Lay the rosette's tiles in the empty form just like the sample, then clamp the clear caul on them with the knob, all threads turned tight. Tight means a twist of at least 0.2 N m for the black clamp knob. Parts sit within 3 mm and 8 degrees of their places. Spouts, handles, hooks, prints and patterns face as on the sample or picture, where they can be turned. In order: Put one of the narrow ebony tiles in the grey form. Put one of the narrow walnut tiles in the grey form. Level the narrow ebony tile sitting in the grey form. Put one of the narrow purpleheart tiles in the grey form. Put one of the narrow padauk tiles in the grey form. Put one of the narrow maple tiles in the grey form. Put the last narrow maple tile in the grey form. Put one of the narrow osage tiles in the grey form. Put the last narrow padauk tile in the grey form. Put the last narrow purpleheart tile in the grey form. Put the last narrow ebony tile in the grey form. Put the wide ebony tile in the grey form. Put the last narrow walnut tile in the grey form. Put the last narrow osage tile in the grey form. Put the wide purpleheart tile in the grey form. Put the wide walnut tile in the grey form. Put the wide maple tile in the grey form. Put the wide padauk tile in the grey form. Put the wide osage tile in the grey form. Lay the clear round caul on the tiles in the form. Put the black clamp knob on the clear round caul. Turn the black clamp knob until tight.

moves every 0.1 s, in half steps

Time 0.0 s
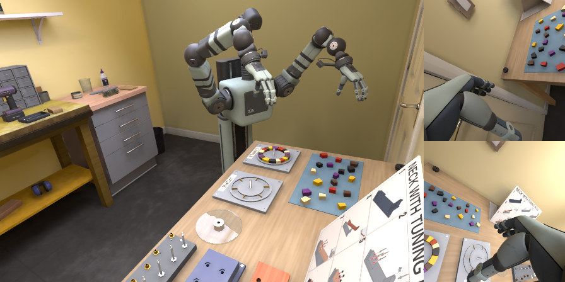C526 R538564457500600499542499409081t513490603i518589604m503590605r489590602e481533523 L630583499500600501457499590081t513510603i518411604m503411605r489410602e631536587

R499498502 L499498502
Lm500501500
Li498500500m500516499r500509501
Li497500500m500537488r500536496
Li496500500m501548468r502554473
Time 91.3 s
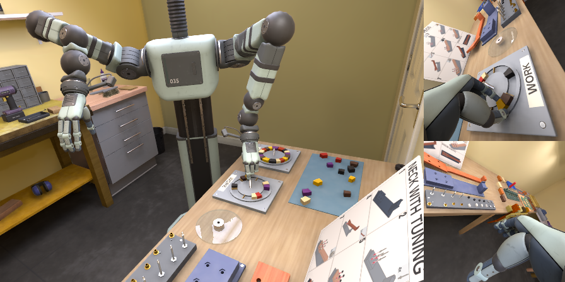C526 R412564402500600500500500400081t513490603i518589604m503590605r489590602e368494475 L521626438496600500497500600010t512477604i513446605m506462553r492464547e547512449

Lt500505500i500494500m500501502r500501502
Lm500501506r500501504
Lt500502500m500502506r500501504
Lm499501506r500501505
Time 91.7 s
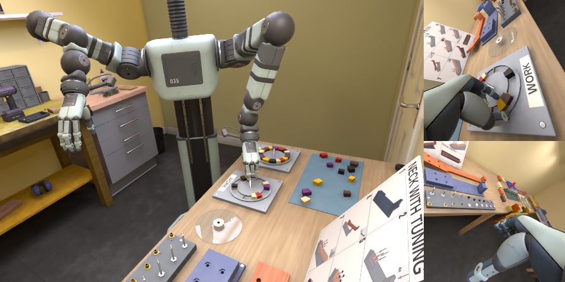C526 R412564402500600500500500400081t513490603i518589604m503590605r489590602e368494475 L521626438496600500497500600016t512481604i513441605m506464558r492465551e547512449

L499498502m499500504r500501505
L501494503
L505484504
L515474506500498500500m500499501
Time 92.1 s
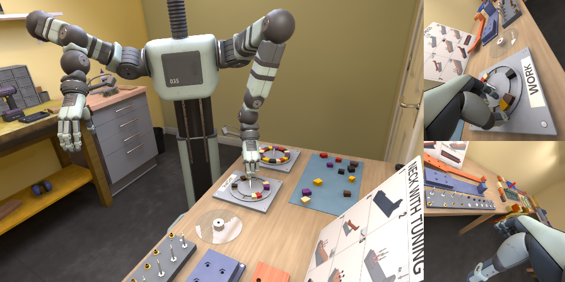C526 R412564402500600500500500400081t513490603i518589604m503590605r489590602e368494475 L522623438496600500497500600016t512481604i513440605m505464561r492466555e547510450

L545474512500486500500
L576480519499474497500
L594486524499470497500
L597490525500468500500
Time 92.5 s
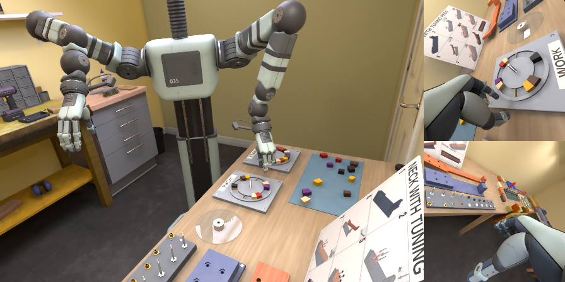C526 R412564402500600500500500400081t513490603i518589604m503590605r489590602e368494475 L538619442497600500479500598016t512481604i513440605m505463562r492466555e557506456

L600494524500468500500
L599496526501470498500
L597496525501472498500
L597496525501470498500
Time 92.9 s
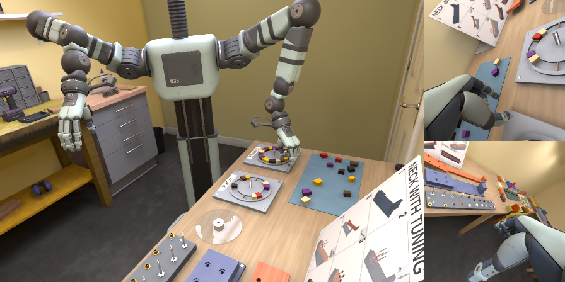C526 R412564402500600500500500400081t513490603i518589604m503590605r489590602e368494475 L558619447498600500458500591016t512481604i513440605m505463562r492466555e571504468

L597498525501470498500
L597500525501472498500
L597502525501472498500
L597502525501472498500
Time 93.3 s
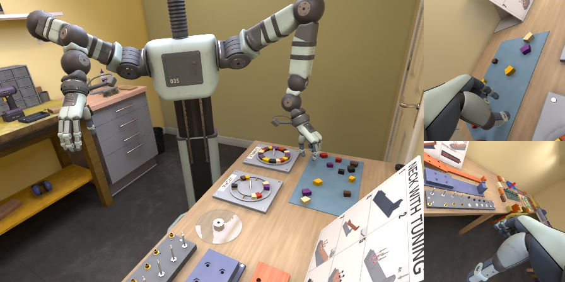C526 R412564402500600500500500400081t513490603i518589604m503590605r489590602e368494475 L579619452499600500440499580016t512481604i513440605m505463562r492466555e577502477

L597504525501472498500
L595506524501472498500
L594508524501474498500
L587510524501476498500e519514518
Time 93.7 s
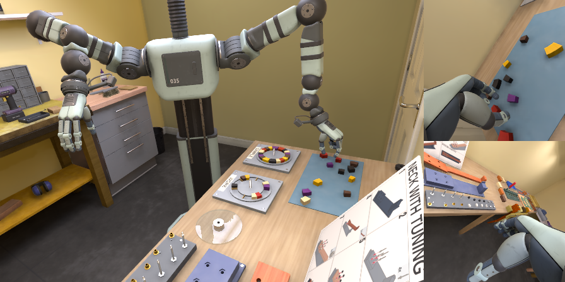C526 R412564402500600500500500400081t513490603i518589604m503590605r489590602e368494475 L600621457500600500425500566016t512481604i513440605m505463562r492466555e580502480

L566510518500484500500
L543508511498492499500
L521504508
L505500504
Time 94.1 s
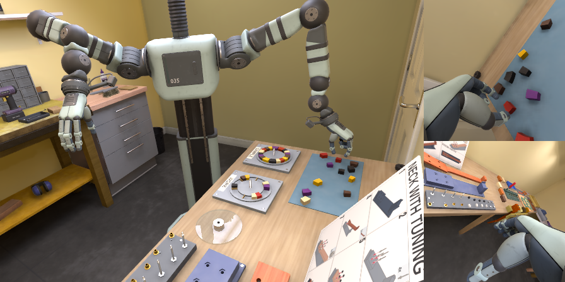C526 R412563402500600499500499400081t513490603i518589604m503590605r489590602e368494475 L608622459500600500421500562016t512481604i513440605m505463562r492466555e583505483

hold
hold
hold
hold
L499506504
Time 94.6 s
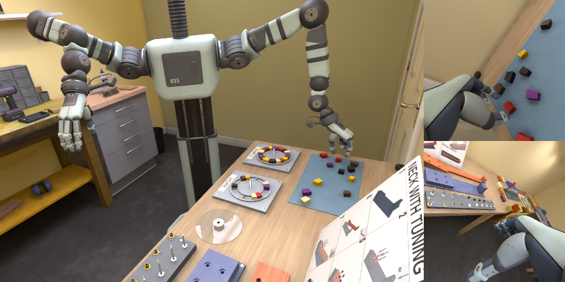C526 R412564402500600500500500400081t513490603i518589604m503590605r489590602e368494475 L608622459500600500422500562016t512481604i513440605m505463562r492466555e583505483

L499512504500498500500
L499518502
L499520502
L499516502
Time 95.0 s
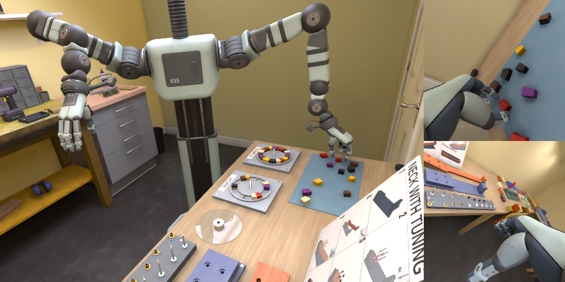C526 R412564402500600500500500400081t513490603i518589604m503590605r489590602e368494475 L608627459500600500421500561016t512481604i513440605m505463562r492466555e584509483

L499510502
hold
hold
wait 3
L497498503
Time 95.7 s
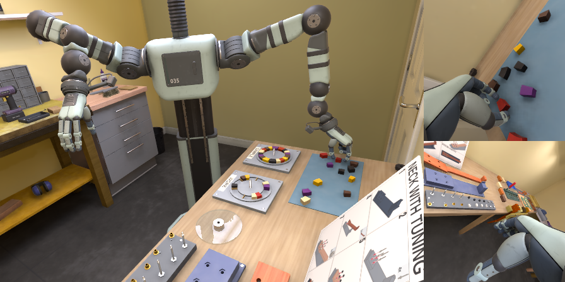C526 R412564402500600500500500400081t513490603i518589604m503590605r489590602e368494475 L608628459500600500421500561016t512481604i513440605m505463562r492466555e585510483

hold
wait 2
Lt500497500i500503500
Lt500496500i500505500
Lt500496500
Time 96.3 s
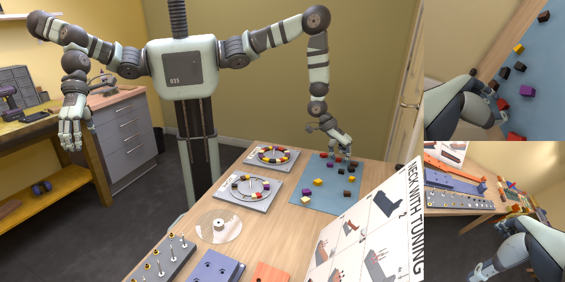C526 R412564402500600500500500400081t513490603i518589604m503590605r489590602e368494475 L608628459500600500421500561013t512479604i513442605m505463562r492466555e585510483

Lt500496500i500505500
Lt500497500i500505500
Lt500497500i500505500
Lt500501500i500501500
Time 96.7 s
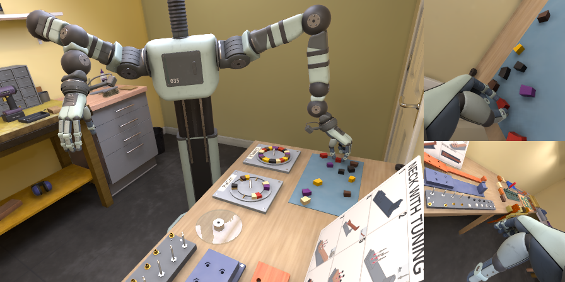C526 R412564402500600500500500400081t513490603i518589604m503590605r489590602e368494475 L608628459500600500421500561008t513476604i513447606m505463562r492466555e585510483

Lt501496499i501505498
Lt501490497i502510496m500500497r500500498
Lt501486495i502513495
L499488502t501486496r500500497
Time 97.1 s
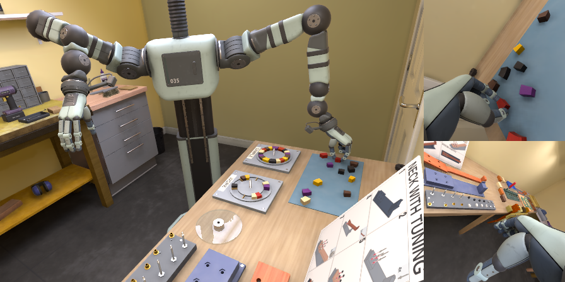C526 R412564402500600500500500400081t513490603i518589604m503590605r489590602e368494475 L608628459500600500421500561007t513475604i514449605m505463560r492466554e585510483

L497472503m500500497
L472466496500502500500r500500498
L435468487500506500500m500500497r500500498
L406474478500508500500r500500498
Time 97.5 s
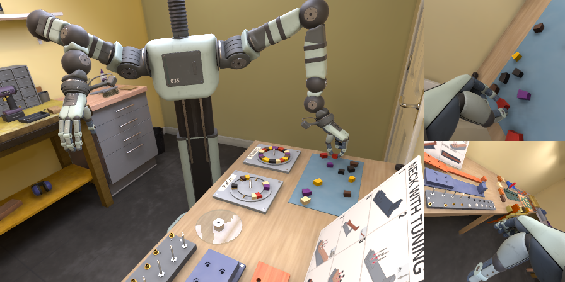C526 R412563402500600499500499400081t513490603i518589604m503590605r489590602e368494475 L601622458500600500422500563006t513475604i513449605m505463557r492466551e581504481

L396482477500508500500m500500498r500500498
L391488477500508500500
L391490477500510500500m500500498r500499498e455498443
L391490477500510500500
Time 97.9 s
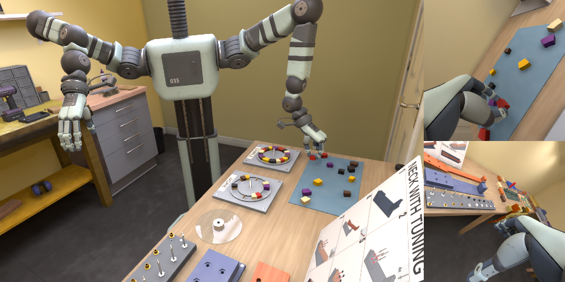C526 R412564402500600500500500400081t513490603i518589604m503590605r489590602e368494475 L579619452500600500426500568006t513475604i513449605m505463555r492466549e573502472

L393492478499508502500
L391494477501508503500m500499498r500499499
L391496477500506500500
L391498479500506500500
